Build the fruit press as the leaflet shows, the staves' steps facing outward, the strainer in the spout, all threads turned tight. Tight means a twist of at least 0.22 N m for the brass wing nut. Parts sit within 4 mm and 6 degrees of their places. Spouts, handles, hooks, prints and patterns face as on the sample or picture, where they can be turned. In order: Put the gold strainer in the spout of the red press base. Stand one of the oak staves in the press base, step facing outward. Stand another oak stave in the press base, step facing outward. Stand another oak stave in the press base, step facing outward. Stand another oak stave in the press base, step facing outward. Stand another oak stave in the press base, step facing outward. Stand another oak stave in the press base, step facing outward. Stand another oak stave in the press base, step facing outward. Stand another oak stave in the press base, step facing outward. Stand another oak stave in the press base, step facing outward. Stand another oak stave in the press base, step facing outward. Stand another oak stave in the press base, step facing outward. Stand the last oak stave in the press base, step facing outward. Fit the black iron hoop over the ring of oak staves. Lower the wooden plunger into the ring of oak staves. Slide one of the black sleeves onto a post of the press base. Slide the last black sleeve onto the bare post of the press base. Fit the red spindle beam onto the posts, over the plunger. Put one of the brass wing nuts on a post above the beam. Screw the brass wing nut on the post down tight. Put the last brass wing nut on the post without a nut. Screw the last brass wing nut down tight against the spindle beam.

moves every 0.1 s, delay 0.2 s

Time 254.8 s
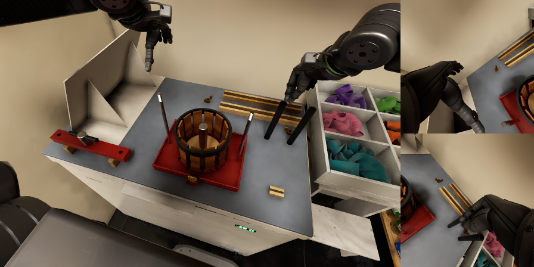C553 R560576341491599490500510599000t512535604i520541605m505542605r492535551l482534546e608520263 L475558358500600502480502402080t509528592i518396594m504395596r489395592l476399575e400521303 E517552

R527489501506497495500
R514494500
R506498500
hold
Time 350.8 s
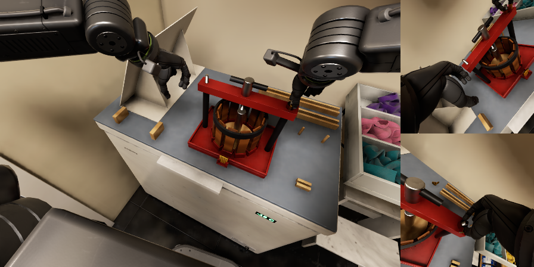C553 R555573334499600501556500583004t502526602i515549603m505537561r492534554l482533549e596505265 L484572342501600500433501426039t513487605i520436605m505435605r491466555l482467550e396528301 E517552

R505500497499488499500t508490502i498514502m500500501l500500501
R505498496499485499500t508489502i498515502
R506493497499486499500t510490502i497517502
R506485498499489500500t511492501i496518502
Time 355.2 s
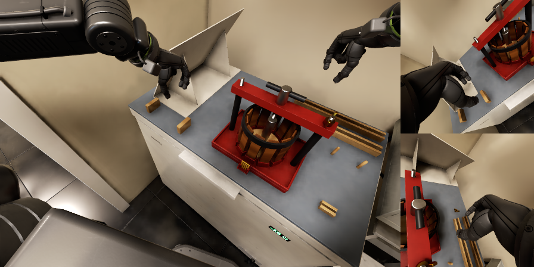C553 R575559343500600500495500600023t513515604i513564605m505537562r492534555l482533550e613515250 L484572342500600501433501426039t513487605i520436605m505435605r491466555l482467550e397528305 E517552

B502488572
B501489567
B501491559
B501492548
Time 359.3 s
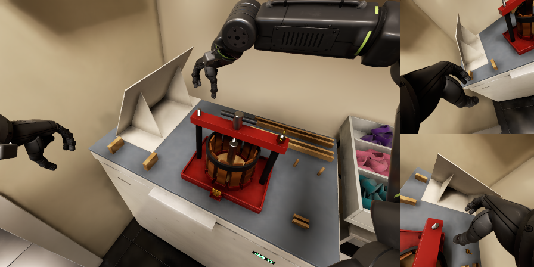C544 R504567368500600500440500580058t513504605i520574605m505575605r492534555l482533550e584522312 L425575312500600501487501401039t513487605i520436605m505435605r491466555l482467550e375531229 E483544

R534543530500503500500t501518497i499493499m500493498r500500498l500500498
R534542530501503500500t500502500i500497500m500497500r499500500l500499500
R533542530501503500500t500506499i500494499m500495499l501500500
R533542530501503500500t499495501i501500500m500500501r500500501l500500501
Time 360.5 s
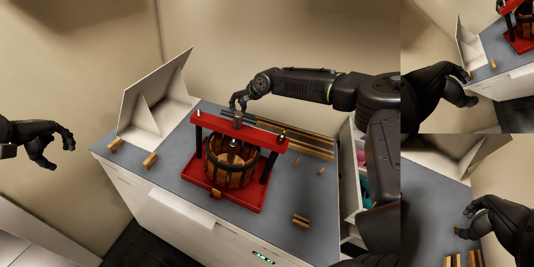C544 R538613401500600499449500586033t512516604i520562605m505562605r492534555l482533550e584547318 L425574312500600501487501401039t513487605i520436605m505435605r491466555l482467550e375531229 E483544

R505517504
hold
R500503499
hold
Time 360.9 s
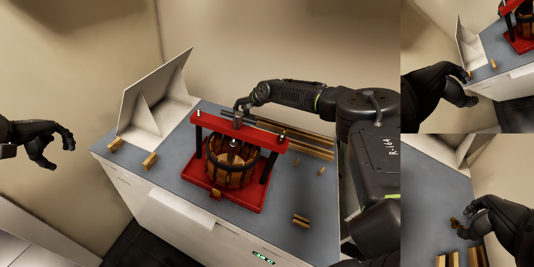C544 R543623406500600500451500587033t512516604i520562605m505562605r492534555l482533550e581555320 L425574312500600501487501401039t513487605i520436605m505435605r491466555l482467550e375531229 E483544

hold
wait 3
R499498499
hold
hold
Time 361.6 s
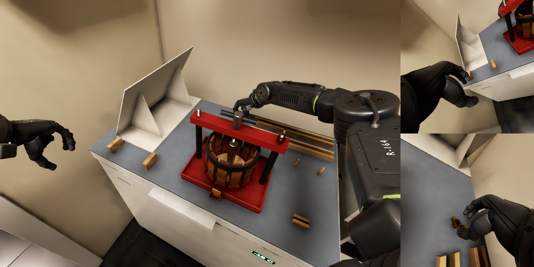C544 R543624406500600500451500587033t512516604i520562605m505562605r492534555l482533550e580556320 L425574312500600501487501401039t513487605i520436605m505435605r491466555l482467550e375531229 E483544

hold
R500503498500501500500
R499508498
R498515498500502500500
R498518498
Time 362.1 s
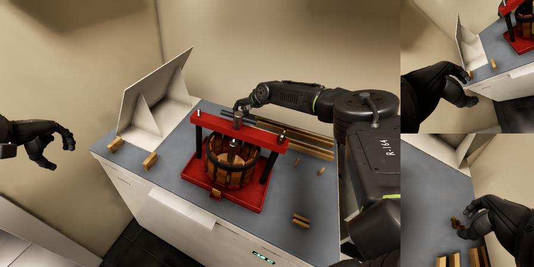C544 R543624406500600500451500587033t512516604i520562605m505562605r492534555l482533550e580556320 L425574312500600501487501401039t513487605i520436605m505435605r491466555l482467550e375531229 E483544

R499516498
R500510498
R500505498
hold
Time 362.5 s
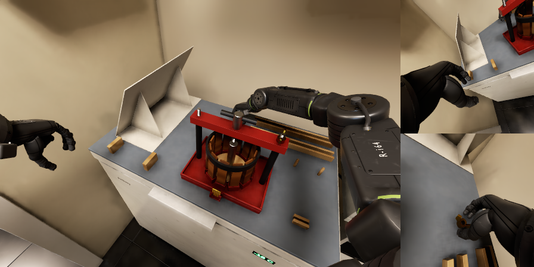C544 R542630406500600500453500588033t512516604i520562605m505562605r492534555l482533550e579559321 L425574312500600501487501401039t513487605i520436605m505435605r491466555l482467550e375531229 E483544

hold
hold
Rt500505500i500496500m500495500
hold
Rt500505500i500496500m500495500
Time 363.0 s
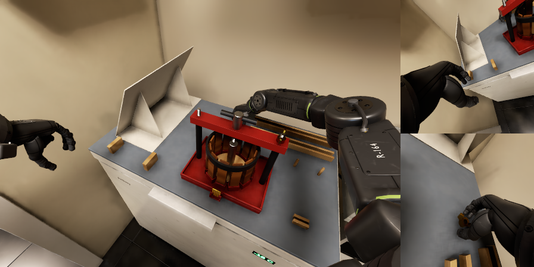C544 R542632406500600500453500588033t512516604i520562605m505562605r492534555l482533550e578560321 L425574312500600501487501401039t513487605i520436605m505435605r491466555l482467550e375531229 E483544

Rt500504500i500496500m500495500
Rt500504500i500496500m500495500
Rt500504500i500496500m500495500
Rt500504500i500496500m500494500
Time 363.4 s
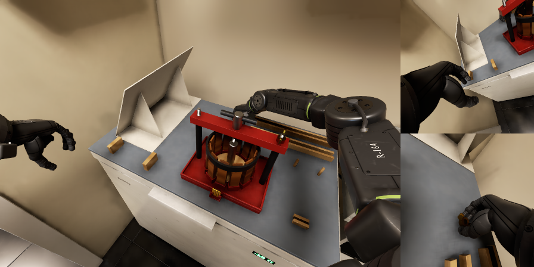C544 R542632406500600500453500588021t512523604i520556605m505555606r492534555l482533550e578560321 L425574312500600501487501401039t513487605i520436605m505435605r491466555l482467550e375531229 E483544

Rt500499500i500496500m500499500
Ri500495500m500500499
Ri500495500
Rt501507499i500499500m500496499
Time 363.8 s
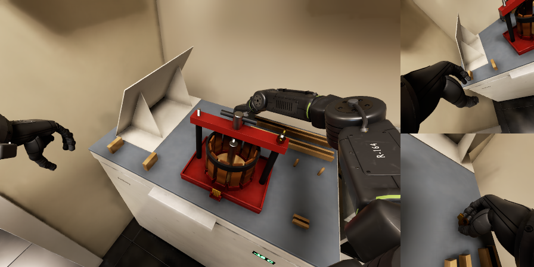C544 R542631406500600500453500588017t512523605i520552605m505552606r492534555l482533550e578560321 L425574312500600501487501401039t513487605i520436605m505435605r491466555l482467550e375531229 E483544

Rt501513497i499499499m500494498r500500498l500500498
Rt501510498i499500499m500496499l501500498
Rt501510497i499497498m500495498r500500497
Rt501510497i499495498m500494498l501501498
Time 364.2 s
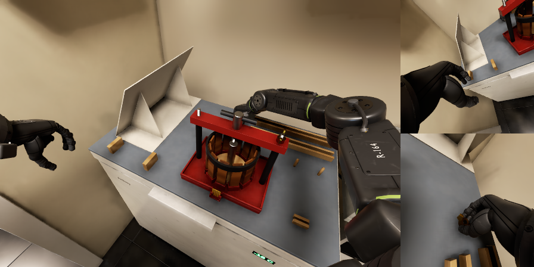C544 R542631406500600500453500588014t513524605i520551606m505551605r492534555l482533550e578560321 L425574312500600501487501401039t513487605i520436605m505435605r491466555l482467550e375531229 E483544

Rt501511497r500500498
Rr500500498l500500498
Rr500500498l500500498
Rt500511497r500500498
hold
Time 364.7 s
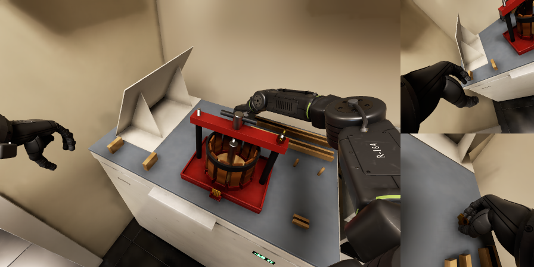C544 R542631406500600500453500588014t513525604i520551605m506551605r492534551l482533546e578560321 L425574312500600501487501401039t513487605i520436605m505435605r491466555l482467550e375531229 E483544

R499496498m499493497r500501498l500501498
R499490498
R496481496500501500500
R491470493500503500500e503475500 Le500499501
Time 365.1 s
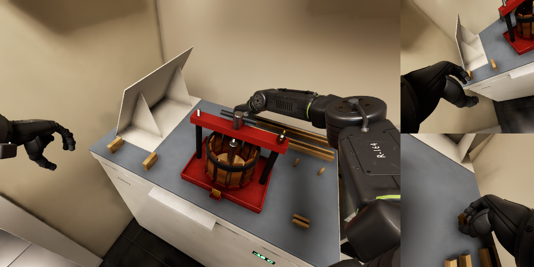C544 R542631406500600500453500588014t513525604i519551605m505551605r492534549l482534544e578560321 L425574312500600501487501401039t513487605i520436605m505435605r491466555l482467550e375531229 E483544

R483460489500504500500i500496499r499501499l500501499
R475453485500506500500
R469450481500507501500t500513496i499495499m500492497e504469497
R465448479500507501500t501515495i499494498r500501499
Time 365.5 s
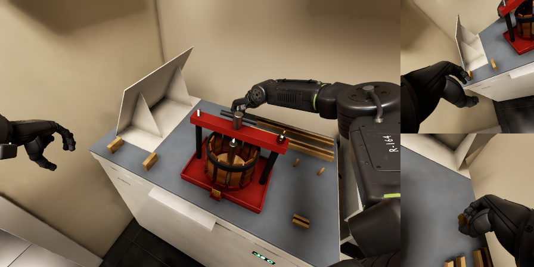C544 R538620403500600500456500590014t513525604i520551605m505551605r492535548l482535543e580552320 L425575312500600501487501401039t513487605i520436605m505435605r491466555l482467550e375531229 E483544

R465447476499508501500m500491496
R466448473499508501500
R467450469498508501500
R468451465498507500500e494468494
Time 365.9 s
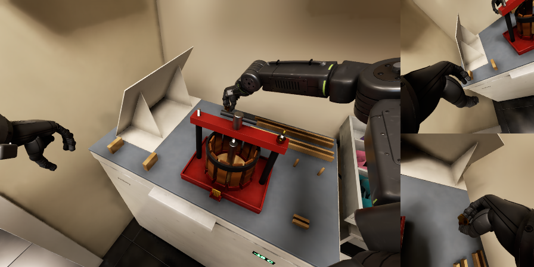C544 R526602396499600500464499593013t513525604i520551605m505551606r491536547l482535543e582540318 L425575312500600501487501401039t513487605i520436605m505435605r491466555l482467550e375531229 E483544

R469451463497507500500
R470452462497507500500
R470454461497508501500
R471458458497508500500
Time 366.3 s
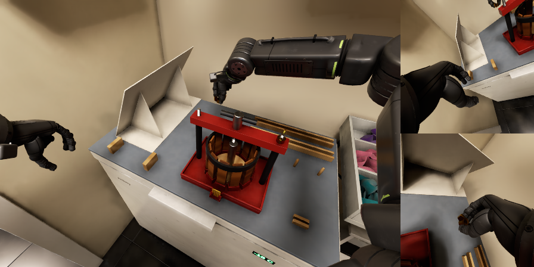C544 R515585384498600499473501596013t513525604i520551605m505551605r491536547l482535543e581529316 L425575312500600501487501401039t513487605i520436605m505435605r491466555l482467550e375531229 E483544

R472465455499509499500e485472493
R474474452500510498500e483470492
R478485454501511498500e481471491
R483496460502509498500e483478494
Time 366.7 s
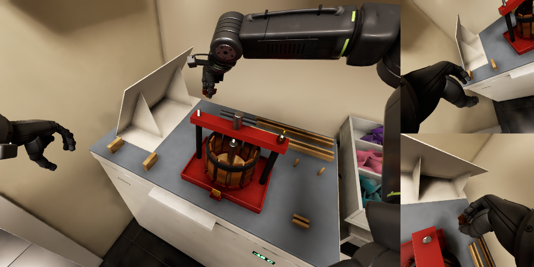C544 R505571370498600498484502599013t513525604i520551605m505551605r491536547l482535543e578520313 L425575312500600501487501401039t513487605i520436605m505435605r491466555l482467550e375531229 E483544

R488504471501507499500e486487497
R494507483
R498506493t500512497i499496499
R500503497t500510497i499497499m500492496
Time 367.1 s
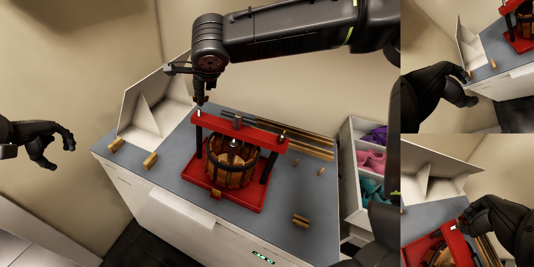C544 R499570357500600500495500600013t513525604i520551605m505551605r491536547l482535543e573511311 L425575312500600501487501401039t513487605i520436605m505435605r491466555l482467550e375531229 E483544

hold
hold
Rt500511497i500498499m499493497
R501499499
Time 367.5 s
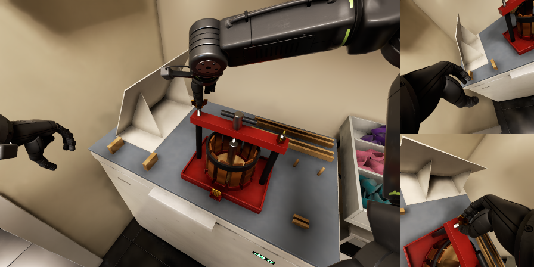C544 R499571356500600499495501600014t512524604i520550605m506551605r491536547l482535543e572511311 L425575312500600501487501401039t513487605i520436605m505435605r491466555l482467550e375531229 E483544

hold
R502500500
hold
hold
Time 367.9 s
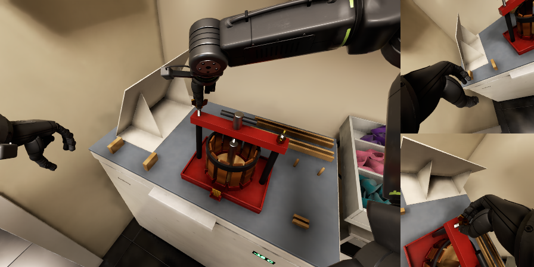C544 R499571356500600499495501600014t512525604i520551605m505551605r491536547l482535543e572511311 L425575312500600501487501401039t513487605i520436605m505435605r491466555l482467550e375531229 E483544

R501499499
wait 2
R501500498501500498500
R500500498502500495500
R500502498502500494500
R500503498
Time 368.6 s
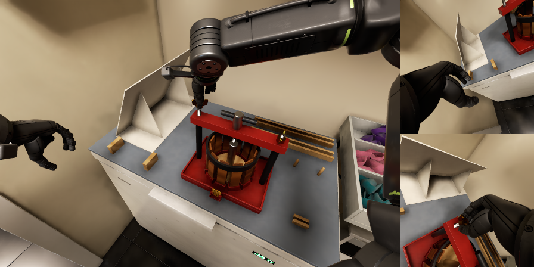C544 R499571356501600500495500600014t512525604i520551605m505551605r491536547l482535543e572511311 L425575312500600501487501401039t513487605i520436605m505435605r491466555l482467550e375531229 E483544

R500505499
R501505499
R501506499
R501507499
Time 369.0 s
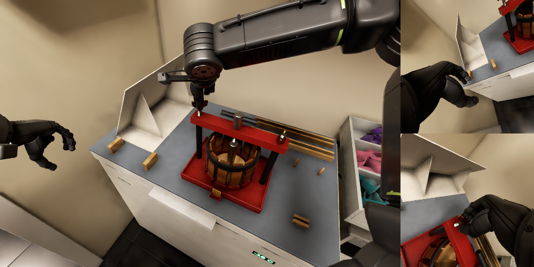C544 R499572356506600501495499600014t512525604i520551605m505551605r491536547l482535543e569510311 L425575312500600501487501401039t513487605i520436605m505435605r491466555l482467550e375531229 E483544

R501507499
R501507499
R501506499
R501506499
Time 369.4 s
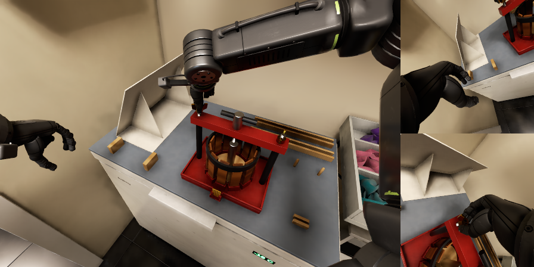C544 R499575356506600501495499600014t513525604i520551604m505551605r491536547l482535543e569511312 L425575312500600501487501401039t513487605i520436605m505435605r491466555l482467550e375531229 E483544

R502505499
hold
Rm500492496
R501499499t500513496i499496499m500491495
